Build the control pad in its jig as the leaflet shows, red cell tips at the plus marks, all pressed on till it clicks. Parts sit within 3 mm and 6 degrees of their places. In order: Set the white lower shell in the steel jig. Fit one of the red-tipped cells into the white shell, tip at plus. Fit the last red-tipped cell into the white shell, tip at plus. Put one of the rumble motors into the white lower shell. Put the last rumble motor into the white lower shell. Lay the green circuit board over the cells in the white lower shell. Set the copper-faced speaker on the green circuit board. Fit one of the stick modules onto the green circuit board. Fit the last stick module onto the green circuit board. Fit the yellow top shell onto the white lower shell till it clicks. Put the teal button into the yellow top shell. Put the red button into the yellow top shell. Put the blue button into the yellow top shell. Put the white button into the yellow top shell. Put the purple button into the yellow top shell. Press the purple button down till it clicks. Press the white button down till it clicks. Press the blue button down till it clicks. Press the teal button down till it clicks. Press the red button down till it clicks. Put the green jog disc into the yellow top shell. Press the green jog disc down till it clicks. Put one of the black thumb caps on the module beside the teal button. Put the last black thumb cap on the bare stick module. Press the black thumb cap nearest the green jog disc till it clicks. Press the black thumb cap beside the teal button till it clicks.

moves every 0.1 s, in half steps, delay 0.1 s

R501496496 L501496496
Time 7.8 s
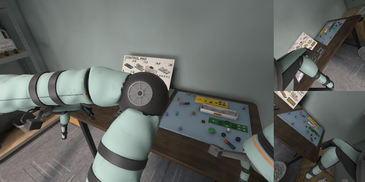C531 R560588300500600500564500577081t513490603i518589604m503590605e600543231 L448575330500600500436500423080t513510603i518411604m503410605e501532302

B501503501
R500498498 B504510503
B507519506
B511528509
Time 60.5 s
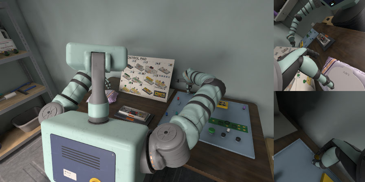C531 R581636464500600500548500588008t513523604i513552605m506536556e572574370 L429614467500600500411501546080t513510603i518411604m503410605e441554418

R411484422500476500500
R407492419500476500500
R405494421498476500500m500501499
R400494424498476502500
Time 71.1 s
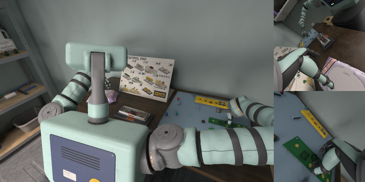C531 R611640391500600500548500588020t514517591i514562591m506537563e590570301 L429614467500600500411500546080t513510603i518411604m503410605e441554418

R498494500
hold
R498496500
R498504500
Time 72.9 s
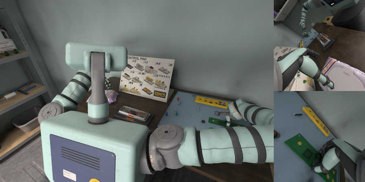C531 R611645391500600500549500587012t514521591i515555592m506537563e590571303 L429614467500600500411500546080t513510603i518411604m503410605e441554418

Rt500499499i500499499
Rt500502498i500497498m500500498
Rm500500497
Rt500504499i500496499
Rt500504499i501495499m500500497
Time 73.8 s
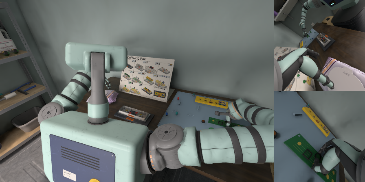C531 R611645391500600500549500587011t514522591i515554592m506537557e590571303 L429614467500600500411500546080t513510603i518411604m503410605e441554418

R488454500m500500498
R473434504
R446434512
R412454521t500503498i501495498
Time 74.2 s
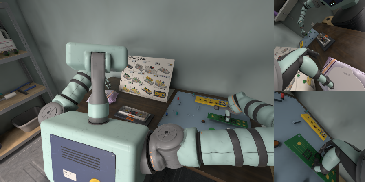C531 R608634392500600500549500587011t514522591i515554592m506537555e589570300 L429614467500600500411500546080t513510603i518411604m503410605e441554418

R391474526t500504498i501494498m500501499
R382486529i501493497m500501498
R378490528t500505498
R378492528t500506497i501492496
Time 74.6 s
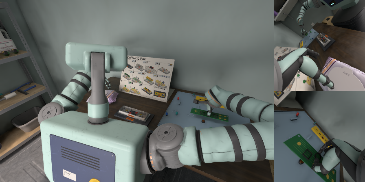C531 R584630398501600500549500587011t515522591i515554592m506538554e590569304 L429614467500600500411500546080t513510603i518411604m503410605e441554418

R378492528t500507497e503486589
R378490528e495480602
R378490528
R378492528
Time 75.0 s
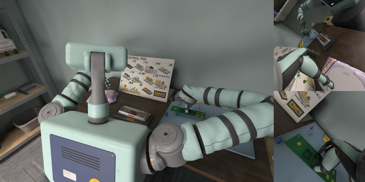C531 R558628404501600500549499587011t514522591i515554592m506538553e590566322 L429614467500600500411500546080t513510603i518411604m503410605e441554418

R378490528
R378490528
R378492528
R378492528
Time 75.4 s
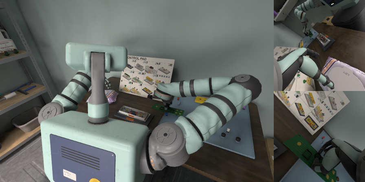C531 R531627411501600500549500587011t514522591i515554592m506538553e582562349 L429614467500600500411500546080t513510603i518411604m503410605e441554418

R378490528500500502500
R378490528
R381494527500500500500
R385496525
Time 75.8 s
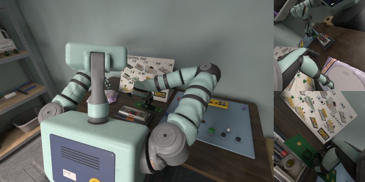C531 R504626417501600500549500587011t514522591i515554592m506538553e563559372 L429614467500600500411500546080t513510603i518411604m503410605e441554418

R402508522
R425526515
R454538509
R483538504
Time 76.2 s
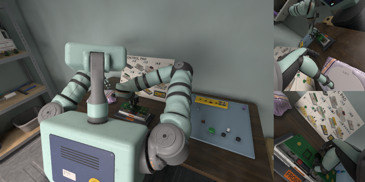C531 R484630422501600499550500587011t514522591i515554592m506538553e542561385 L429614467500600500411501546080t513510603i518411604m503410605e441554418

R500524500
R502508498t500504497i501494497m500500499
Rt500502498i500496498
Rm500500501
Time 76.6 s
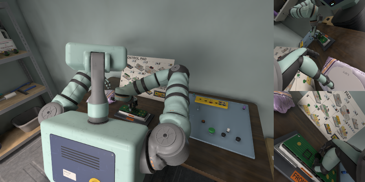C531 R483635422501600500549500587011t514522591i515554592m506538553e540564387 L429614467500600500411501546080t513510603i518411604m503410605e441554418

R502498498
hold
hold
R505498497
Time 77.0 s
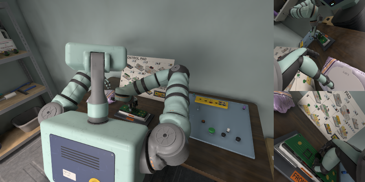C531 R484635422501600500549500587011t515522591i515554592m506538554e540565387 L429614467500600500411501546080t513510603i518411604m503410605e441554418

hold
hold
hold
R501498496502498500500
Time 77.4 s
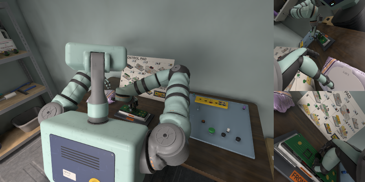C531 R484635422501600500549500587011t515522591i515554592m506538554e540565387 L429614467500600500411501546080t513510603i518411604m503410605e441554418

R499498496504494501500
R499498496
R501500496
R500502498
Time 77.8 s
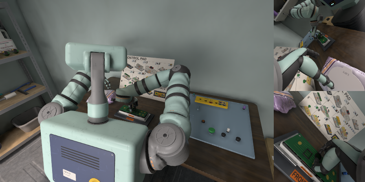C531 R484636422500600501547499588011t515522591i515554592m506538554e541565387 L429614467500600500411501546080t513510603i518411604m503410605e441554418

R500504498
R500506498
R500508498
R500504498
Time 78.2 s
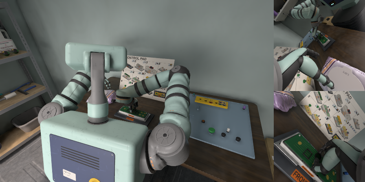C531 R484637422500600501547499588011t515522591i515554592m506538554e541566387 L429614467500600500411501546080t513510603i518411604m503410605e441554418

R500500498
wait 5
R499496496
hold
R500496498
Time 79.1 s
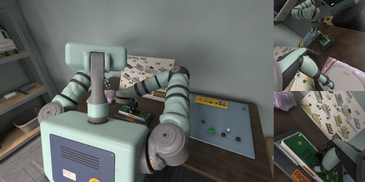C531 R484638422500600501547499588011t515522591i515554592m506538554e540566387 L429614467500600500411501546080t513510603i518411604m503410605e441554418

hold
Rt499501499i501495498m500499501
Ri500497499
R500496498t500501500i500500501m500501500
R500494498t500499500i500501500m500501499
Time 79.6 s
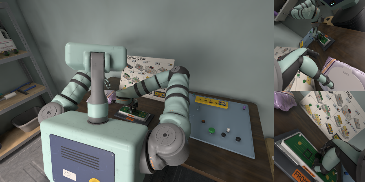C531 R484638422500600501547499588011t515522591i515554592m506537555e540566387 L429614467500600500411501546080t513510603i518411604m503410605e441554418

R500490498t500498500i500502500
R500488498t500497500i500504499m500499500
R500486498t499496500i499506500m500499504
R500484498m500499506
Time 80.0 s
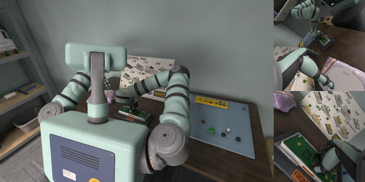C531 R484637422500600501547499588014t514521591i514556592m506538554e540565387 L429614467500600500411501546080t513510603i518411604m503410605e441554418

R501484496m500499506
R501486496m500500505
R500492498
hold
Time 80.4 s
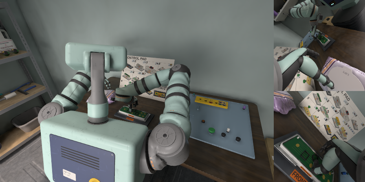C531 R484634422500600501547499588018t514518591i514561592m506536561e541564386 L429614467500600500411501546080t513510603i518411604m503410605e441554418

hold
hold
R502480498t500497500i500503500
R509466495
R541466486500508500500
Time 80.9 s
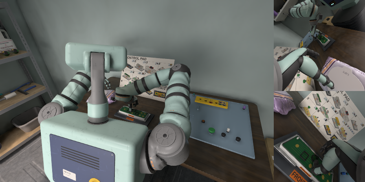C531 R484633422500600501547499588020t513517591i514561592m506537562e541563386 L429614467500600500411501546080t513510603i518411604m503410605e441554418

R578472477500518500500i500501499
R606486469500524500500
R618498465498526500500e591504449
R623504464498526500500
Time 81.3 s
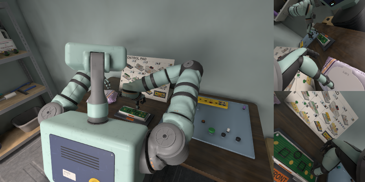C531 R499627418500600502556499583023t513515591i514564591m506537562e553558379 L429614467501600500411501546080t513510603i518411604m503410605e441554418

R622506466500526500500
R623506464500528500500
R623504464498528498500
R622504466498526498500
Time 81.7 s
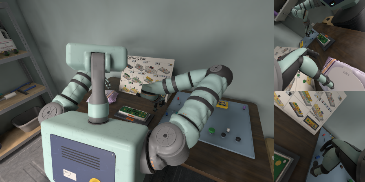C531 R525629411499600501572500570023t513515591i514564591m506537562e572559363 L429614467500600500411501546080t513510603i518411604m503410605e441554418

R620506465498526500500
R623506464498528500500
R623506464498528498500
R618506465500526498500
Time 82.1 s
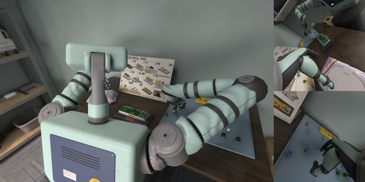C531 R552631404499600500584501554023t513515591i514564591m506537562e585562342 L429614467500600500411501546080t513510603i518411604m503410605e441554418

R614510469500524498500
R595522472498520498500
R572534478498516498500
R540536488500510498500
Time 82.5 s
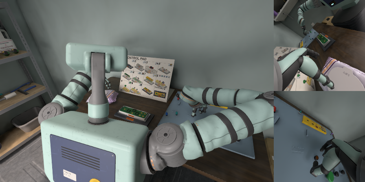C531 R576634397499600500592501539023t513515591i514564591m506537562e590566326 L429614467500600500411500546080t513510603i518411604m503410605e441554418

R511532496
R500518498
hold
hold
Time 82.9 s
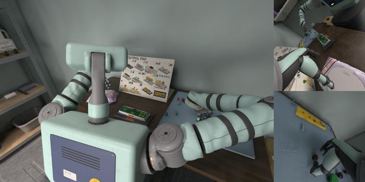C531 R582641396500600500594500534023t513515591i514564591m506537562e591569325 L429614467500600500411500546080t513510603i518411604m503410605e441554418

hold
hold
R496496499
R496496501
hold
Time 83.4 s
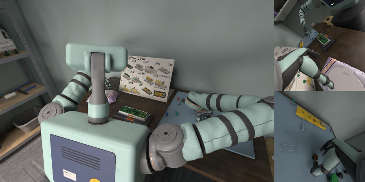C531 R582641396500600500594500534023t513515591i514564591m506537562e591569325 L429614467500600500411500546080t513510603i518411604m503410605e441554418

hold
hold
R496502497t500505500i500495501
R496508497
R498512498i501495500
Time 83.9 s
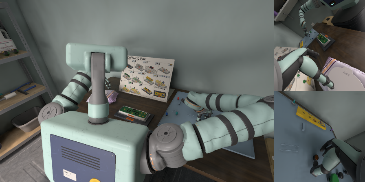C531 R581642396500600500594500535022t513515591i514563591m506537562e591569325 L429614467500600500411500546080t513510603i518411604m503410605e441554418

R498514498t501503500i501494500
R498510498i501494500
R498504500t500502500i500495500
Rt500502500i500495500
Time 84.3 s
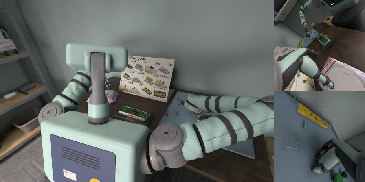C531 R581645396500600500594500534013t514520591i515556592m506537562e591570327 L429614467500600500411500546080t513510603i518411604m503410605e441554418

Rt500503500i500495500
Rt501504500i501495500
Rt501504500i501494500
Rt500501499i500498499
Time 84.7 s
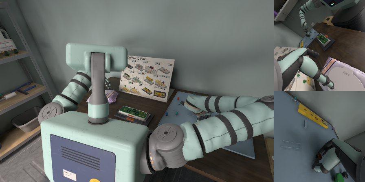C531 R581645396500600500594500535008t514523591i515551592m506537562e591570327 L429614467500600500411500546080t513510603i518411604m503410605e441554418

Rt500503498i501496497m500500499
Rt500505497i501494496m500500497
hold
R498494498m500500497
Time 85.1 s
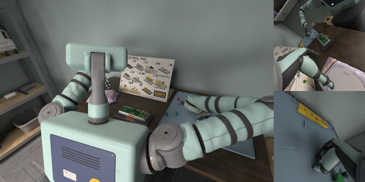C531 R581645396500600500594500535007t515524591i515550592m506537561e591570327 L429614467500600500411500546080t513510603i518411604m503410605e441554418

R498482498t500503498i501496497m500500497
R494466501t500501499i501497498
R464458509500494500500m500500497
R431460516500490500500e487480545
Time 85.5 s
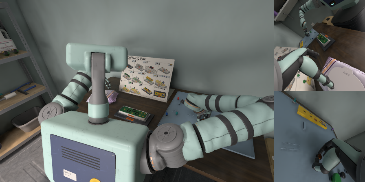C531 R581642396500600500594500535007t515524591i515551592m506537557e591569326 L429614467500600500411500546080t513510603i518411604m503410605e441554418

R403470524500486500500m500500499
R388482530500482500500
R382490531500482500500
R382490531500482500500t499502499i500496498
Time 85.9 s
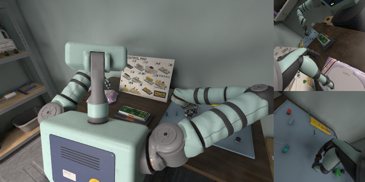C531 R561636401500600500590500544007t515524590i515551592m506537555e587565339 L429614467500600500411500546080t513510603i518411604m503410605e441554418

R382488531500482502500t500502499i501495498m500500499
R382488531500482502500t500503498i501494497m500500498
R382490531500482502500t500504498
R382490531500482500500i501493497m500501498
